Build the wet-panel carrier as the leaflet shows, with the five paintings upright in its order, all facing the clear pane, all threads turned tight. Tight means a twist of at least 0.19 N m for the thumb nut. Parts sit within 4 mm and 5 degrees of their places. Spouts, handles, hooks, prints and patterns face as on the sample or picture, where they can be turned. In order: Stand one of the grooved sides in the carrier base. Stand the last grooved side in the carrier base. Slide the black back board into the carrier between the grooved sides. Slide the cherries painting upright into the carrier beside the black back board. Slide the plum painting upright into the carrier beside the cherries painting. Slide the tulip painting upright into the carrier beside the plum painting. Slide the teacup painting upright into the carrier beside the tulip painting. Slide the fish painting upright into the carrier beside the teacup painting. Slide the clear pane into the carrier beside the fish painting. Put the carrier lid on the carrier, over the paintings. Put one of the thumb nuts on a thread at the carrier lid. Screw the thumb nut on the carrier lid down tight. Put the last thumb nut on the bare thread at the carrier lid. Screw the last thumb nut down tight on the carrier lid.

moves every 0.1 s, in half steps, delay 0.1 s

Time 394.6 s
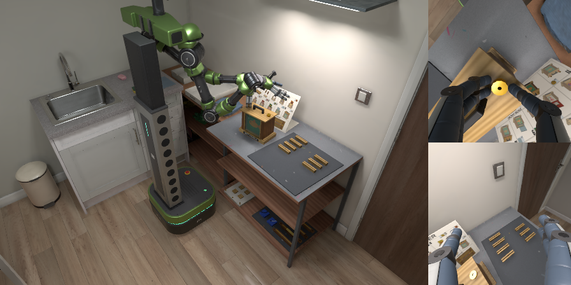C539 R591723636586550503504500400126t500425646i512574647m488574647e486757635 L550783698500600499503501600029t500524645i512477647m488478646e468721708

hold
hold
hold
L498498499500502500500t500495500i500504500m500505500
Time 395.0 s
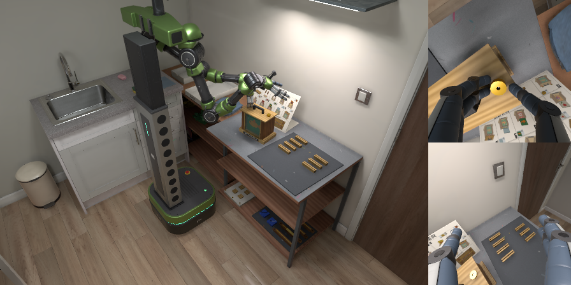C539 R591723636586550503504500400126t500425646i512574647m488574647e486757635 L550783698500600500492500600030t500524646i512477647m488477647e469720708

Lt500494500i500505500
L497498501500506500500t500494500i500505500m500506500
L497498501500516500500t500494500i500505500m500506500
L497498501500554500500t500499500i500505500m500506500
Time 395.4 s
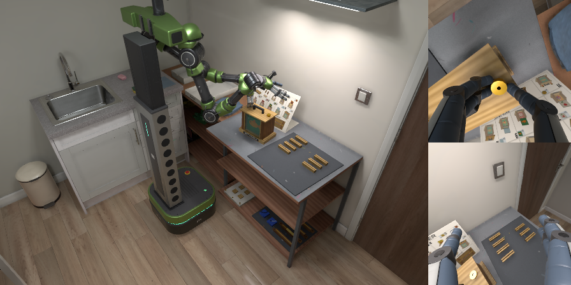C539 R591723636586550503504500400126t500425646i512574647m488574647e486757635 L550783698500600500494500600020t500519646i512481647m488482647e468720708

L498498499500594500500t500498499i500501499m500502499
L497498501500624500500t500490496i500506497m500506497
L497498501500638500500t500482493i500511496m500510496
L497498501500644500500t500478491i500514495m500514495
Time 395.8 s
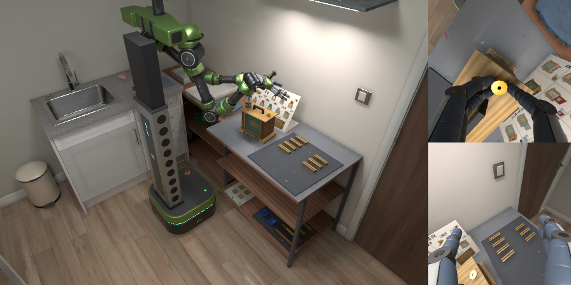C539 R591723636586550503504500400126t500425646i512574647m488574647e486757635 L550783698499600500543501590018t500518646i512483646m488484646e459732710

L496498500501644498500t500480491m500514495
L496496500499646497500
L496496500499638497500i500514495
L497496501499600497500
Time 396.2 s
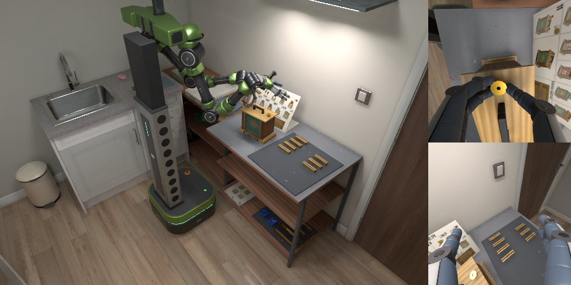C539 R591723636586550503504500400126t500425646i512574647m488574647e486757635 L550783698498600500595501532016t500517645i512484646m488485646e451740716

L497496501499556497500
hold
hold
hold
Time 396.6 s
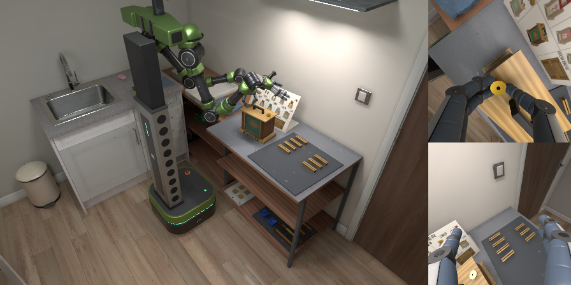C539 R591723636586550503504500400126t500425646i512574647m488574647e486757635 L550783698500600501600500499016t500517645i512484646m488484647e450742718

hold
L497496501498496499500t500490496i500507497m500507497
L496496503498486499500t500501500i500501500m500501500
L495496502500448500500t500502500i500499500m500499500
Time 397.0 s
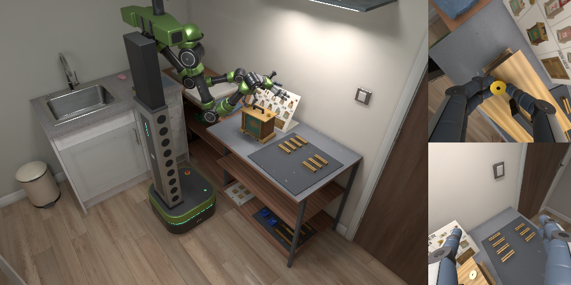C539 R591723636586550503504500400126t500425646i512574647m488574647e486757635 L550783698500600500600500501017t500517645i512483646m488483647e450742718

L495498502500408500500t500503500i500498500m500498500
L497498501502376501500t500503500i500496500m500497500
L497498501501360498500t500504500i500494500m500494500
L497498501503356499500t500504500
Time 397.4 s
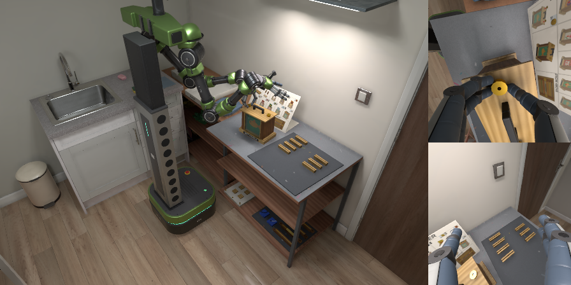C539 R591723636586550503504500400126t500425646i512574647m488574647e486757635 L550783698498600499583502555025t500522646i512479647m488480647e454738714

L497496501504354497500
L499496502503354499500t500501500i500499500
L496496503504360497500
L496496503503398499500
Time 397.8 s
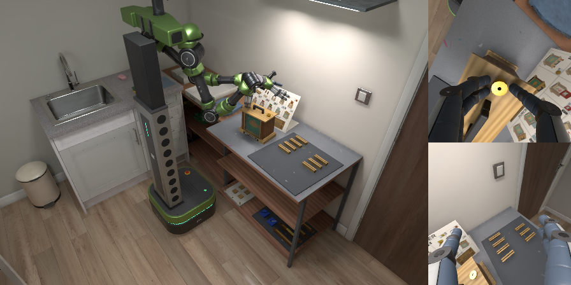C539 R591723636586550503504500400126t500425646i512574647m488574647e486757635 L550783698499600499527501596031t500525646i512477646m488477647e461729710

L495494504503442499500
hold
hold
hold
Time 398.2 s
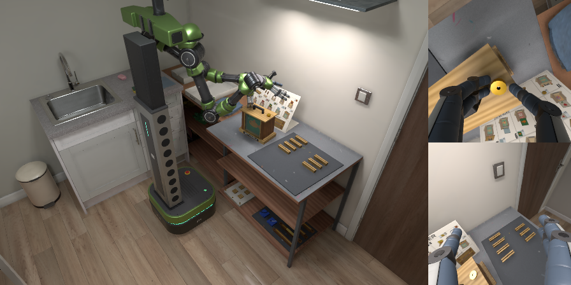C539 R591723636586550503504500400126t500425646i512574647m488574647e486757635 L550783699500600500492500600031t500525646i512477646m488476647e469719708

Lm500501499
Lt500495500i500505500m500506499
L498500499500502500500
L498498499500504500500t500495500i500505500m500505500
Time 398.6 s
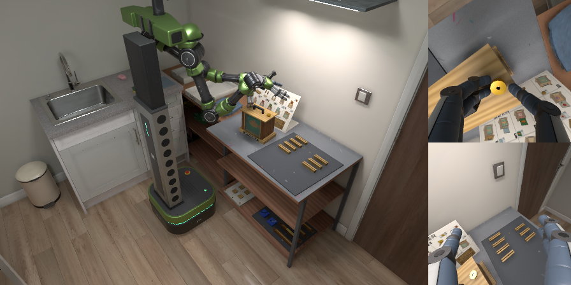C539 R591723636586550503504500400126t500425646i512574647m488574647e486757635 L550783698500600500493500600024t500521646i512480647m488480646e469719708

L496498500500508500500t500495500i500505500m500504500
L497498501500534500500t500495500i500505500m500504500
L497500501498574499500t500500499i500501500m500505500
L497500501498612499500t500495498i500503499m500502499
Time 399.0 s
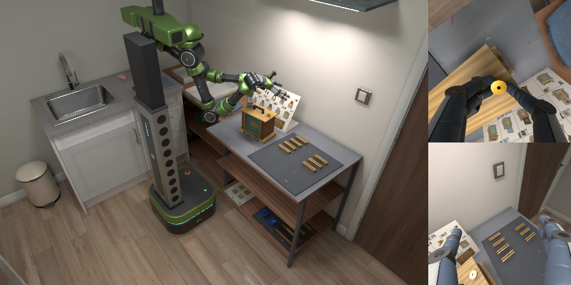C539 R591723636586550503504500400126t500425646i512574647m488574647e486757635 L550783698499600500509500600019t500519646i512482647m488483647e466723708

L496498500500632500500t500488495i500509496m500507497
L497498501501642498500t500481492i500514494m500511495
L497498501501644498500t500480491i500514494m500513495
L497498501499646497500t500481492i500513495
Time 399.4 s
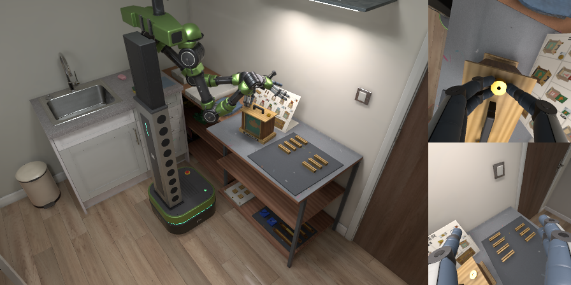C539 R591723636586550503504500400126t500425646i512574647m488574647e486757635 L550783698498600500574502567016t500517645i512484646m488484646e455736713

L496496500499646497500
L497496501500620496500
L497496501500578496500
hold
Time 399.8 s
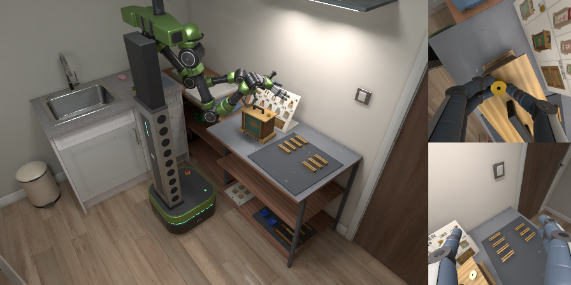C539 R591723636586550503504500400126t500425646i512574647m488574647e486757635 L550783698499600501600501505016t500517645i512484646m488484646e450741718

L497496501
hold
hold
L497496501500496500500t500486495i500510497m500509497
L497496501500486500500t500495499i500504499m500503499
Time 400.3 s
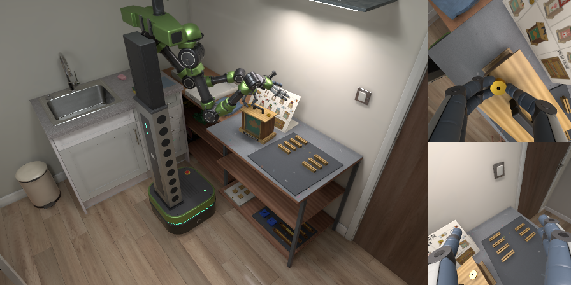C539 R591723636586550503504500400126t500425646i512574647m488574647e486757635 L550783698500600500600500499016t500517644i512484646m488484646e450742718

L496496503500448500500t500501500i500499500m500499500
L496498503500408500500t500502500i500498500m500498500
L496498503500376500500t500503500i500497500m500497500
L497498501501360498500t500503500i500496500m500497500
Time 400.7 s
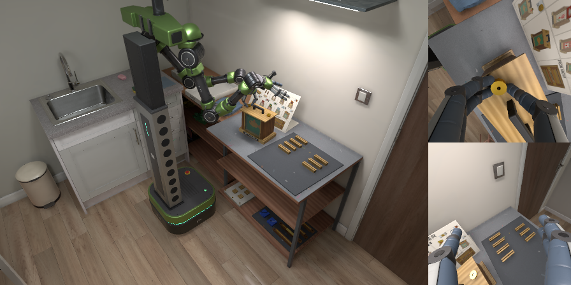C539 R591723636586550503504500400126t500425646i512574647m488574647e486757635 L550783698499600500596501529021t500520645i512482646m488482646e452739715

L497498501501356498500
L497496501504354497500t500501499
L497496501503354499500i500498500m500498500
L497496501503360499500t500501500m500498500
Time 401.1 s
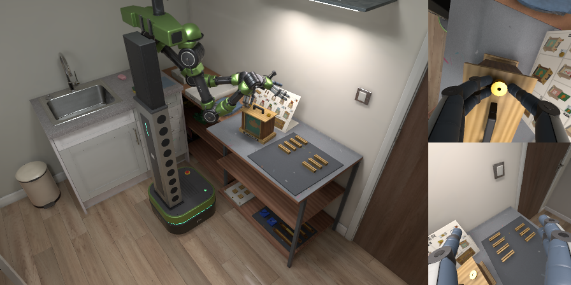C539 R591723636586550503504500400126t500425646i512574647m488574647e486757635 L550783698499600499546501589026t500522645i512479646m488480646e461729710

L496494503503398499500i500498500m500498500
Lt500501501
hold
Lt500501500
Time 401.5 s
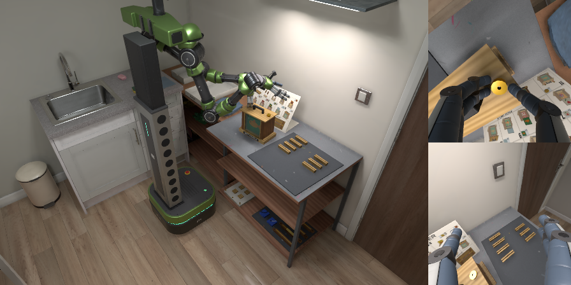C539 R591723636586550503504500400126t500425646i512574647m488574647e486757635 L550783698500600500495500600029t500523645i512477646m488478646e468720708

hold
hold
Lt500496500i500504500m500504500
L497500501500502500500
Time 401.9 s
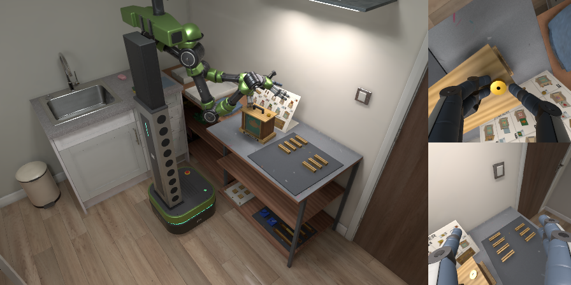C539 R591723636586550503504500400126t500425646i512574647m488574647e486757635 L550783698500600500493500600030t500524645i512477646m488477646e469719708

L497500501500506500500t500496500i500504500m500504500
L497498501500516500500t500496500i500504500m500505500
L497498501498552499500t500496500i500504500
L498498499498594499500t500501500i500504500m500500501
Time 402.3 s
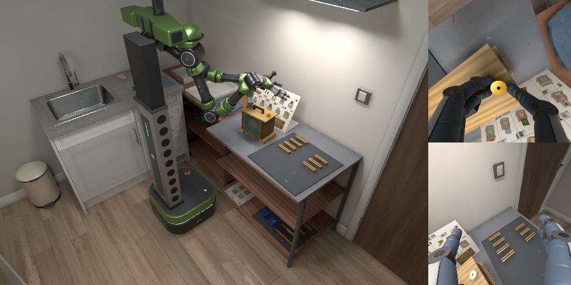C539 R591723636586550503504500400126t500425646i512574647m488574647e486757635 L550783698499600500498500600021t500519645i512482646m488482647e468721708

L496498500500624500500t500497499i500502499m500502499
L496498500501638498500t500489496i500507497m500508497
L497498501501644498500t500482493i500511496m500513495
L497498501501644498500t500480492i500513496m500514495
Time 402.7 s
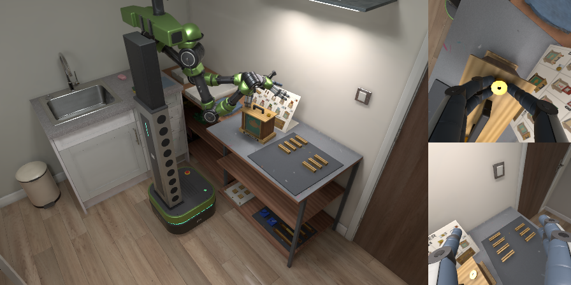C539 R591723636586550503504500400126t500425646i512574647m488574647e486757635 L550783698499600499559501580018t500519645i512484646m488483646e457734712

L497498501499646497500t500481492i500512496
L497496501499638497500
L497496501500600496500i500512495
L497496501500556496500
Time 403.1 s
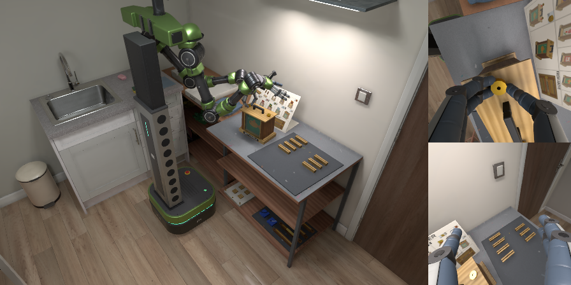C539 R591723636586550503504500400126t500425646i512574647m488574647e486757635 L550783698498600500597502523016t500518645i512485646m488484646e451740716

L497496501499522497500
hold
hold
hold
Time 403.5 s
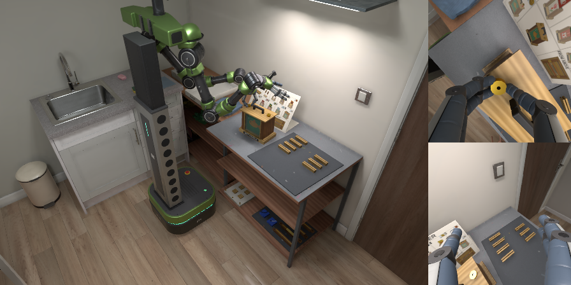C539 R591723636586550503504500400126t500425646i512574647m488574647e486757635 L550783698500600501600500499016t500517645i512484646m488484646e450742718

L497496501500496500500t500491497i500506498m500507498
L497496501500486500500t500501500i500501500m500501500
L496498503500448500500t500502500i500499500m500499500
L496498503500408500500t500503500i500497500m500498500
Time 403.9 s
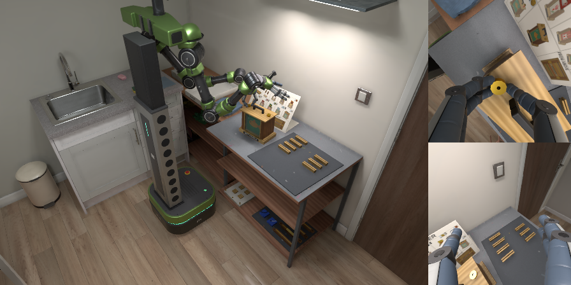C539 R591723636586550503504500400126t500425646i512574647m488574647e486757635 L550783698499600501600501507020t500520645i512483646m488482647e450741718

L497498501500376500500t500503500i500496500m500497500
L498498499501360498500t500503500i500496500m500497500
L497498501501356498500
L497496501502354497500i500498500m500498500
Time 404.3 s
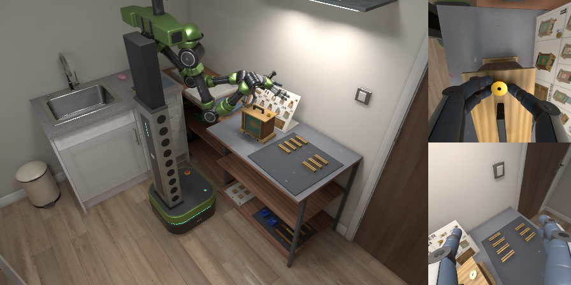C539 R591723636586550503504500400126t500425646i512574647m488574647e486757635 L550783698498600499570502571026t500523645i512480646m488479647e456735712

L497496501504354497500i500498500m500498500
L496496503503360499500t500501500i500498500
L496496503503398499500
hold
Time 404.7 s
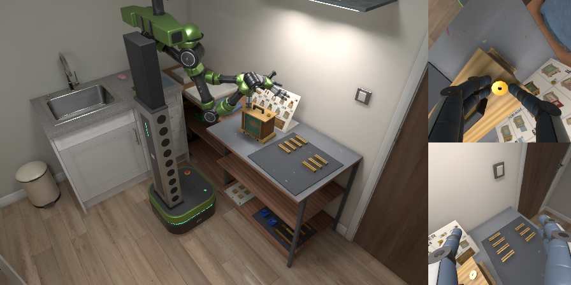C539 R591723636586550503504500400126t500425646i512574647m488574647e486757635 L550783698500600499502501600029t500524645i512478646m488477647e467722708

L496496503
hold
L496496503500498500500
hold
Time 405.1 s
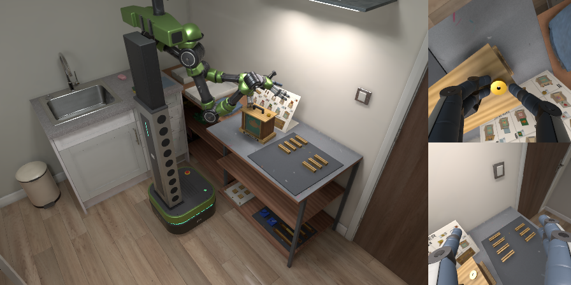C539 R591723636586550503504500400126t500425646i512574647m488574647e486757635 L550783698500600500493500600030t500524645i512477646m488477647e469719708

L497498501
hold
Lt500496500i500504500m500506499
L496498500500502500500
L496498500500504500500t500496500i500504500m500505500
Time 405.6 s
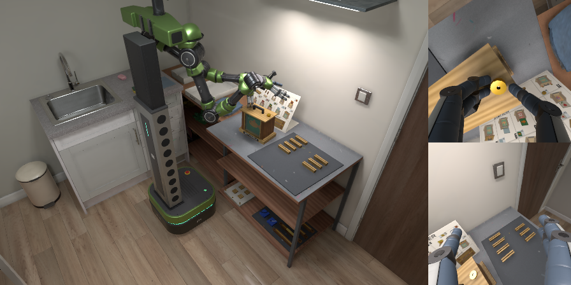C539 R591723636586550503504500400126t500425646i512574647m488574647e486757635 L550783698500600500493500600026t500522645i512479646m488479647e469719708

L497498501500508500500t500496500i500504500m500505500
L497498501500534500500t500496500i500504500m500499500
L498498499500574500500t500501500i500504500m500499500
L497498501500610500500t500497499i500502499m500504499
